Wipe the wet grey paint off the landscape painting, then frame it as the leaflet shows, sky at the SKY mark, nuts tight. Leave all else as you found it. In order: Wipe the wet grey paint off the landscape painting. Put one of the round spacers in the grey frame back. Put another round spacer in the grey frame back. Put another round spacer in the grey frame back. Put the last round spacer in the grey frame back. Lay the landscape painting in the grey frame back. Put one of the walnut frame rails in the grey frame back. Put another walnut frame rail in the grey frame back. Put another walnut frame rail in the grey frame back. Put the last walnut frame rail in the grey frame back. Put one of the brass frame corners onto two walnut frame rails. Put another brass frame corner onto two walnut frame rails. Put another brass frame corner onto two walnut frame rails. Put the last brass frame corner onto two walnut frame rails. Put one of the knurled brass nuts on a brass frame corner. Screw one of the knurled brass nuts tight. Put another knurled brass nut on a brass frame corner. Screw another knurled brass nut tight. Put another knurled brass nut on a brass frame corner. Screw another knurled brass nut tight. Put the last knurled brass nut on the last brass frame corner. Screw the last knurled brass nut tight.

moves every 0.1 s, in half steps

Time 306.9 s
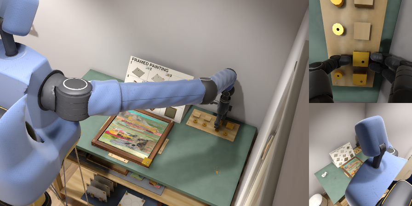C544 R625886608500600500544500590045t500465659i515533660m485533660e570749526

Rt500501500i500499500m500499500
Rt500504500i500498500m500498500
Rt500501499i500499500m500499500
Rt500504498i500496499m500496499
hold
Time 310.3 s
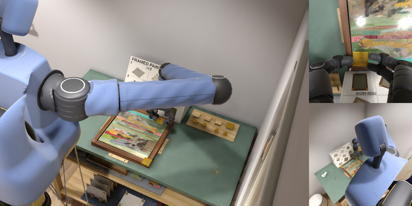C544 R530867589501600500412501547035t500470658i515528660m485528660e578730507

R369498475499440502500e488510547
R367500474499440502500e484512556
R367496474499440502500e483512560
R367496474499440502500e475514572
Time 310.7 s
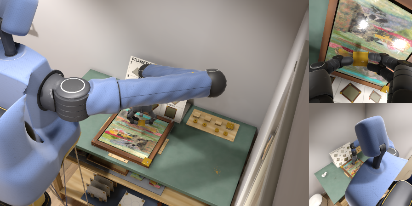C544 R503867583501600500400501505035t500470658i515528660m485528660e575731519

R367498474499442502500e473514577
R368496476499442502500
R369496475497440501500
R371496475497440501500
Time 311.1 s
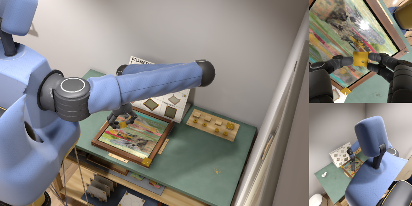C544 R476867578500600500407500463035t500470658i515528660m485528660e566735539

R371496475499442502500e441524600
R373496476500442500500e432522607
R383494477500446500500e430518600
R395494480499452502500e429520585
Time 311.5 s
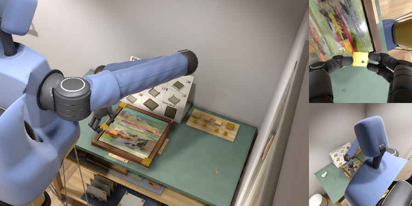C544 R451866573500600500429500429035t500470658i515528660m485528660e551740562

R407494480499460502500e436516573
R419496482499466502500
R433496487499470502500
R446496489500476500500
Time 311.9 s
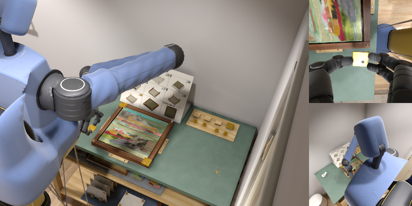C544 R435866570499600500449499414035t500470658i515528660m485528660e537743577

R460500492500482500500
R470506494500488500500
R480514495500492500500
R488518498
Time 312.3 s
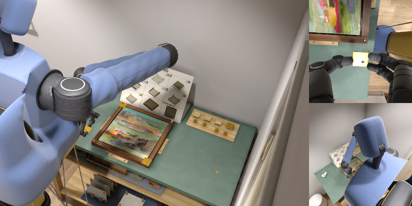C544 R430868569500600500456500410035t500470658i515528660m485528660e530746582

R494512498
hold
hold
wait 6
R498500499
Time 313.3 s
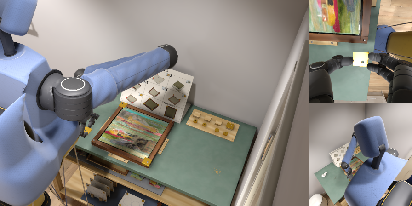C544 R430869569500600500456499410035t500470658i515528660m485528660e530748582

hold
hold
hold
R514506490
R530514481497500501500
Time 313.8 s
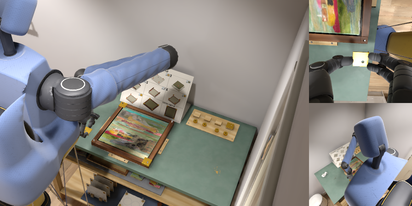C544 R431870568500600500456499410035t500470658i515528660m485528660e531748581

R541518474
R543518475497500501500e554504445
R535518479497500501500
R527516484
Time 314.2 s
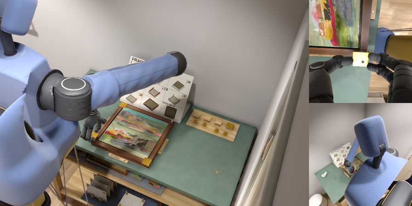C544 R440874564499600498456497410035t500470658i515528660m485528660e541750571

R512516489
R506514496
R501510498
R500506500
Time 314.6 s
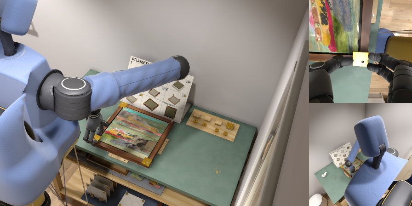C544 R443878562498600497456497410035t500470658i515528660m485528660e543752567

R496502499
R495500496
R495500496
R499502497
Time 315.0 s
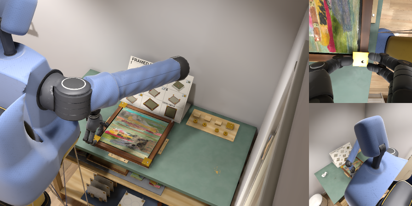C544 R442878562498600497456497410035t500470658i515528660m485528660e543753567

R500502500
R499504502
R497504501
R496506499
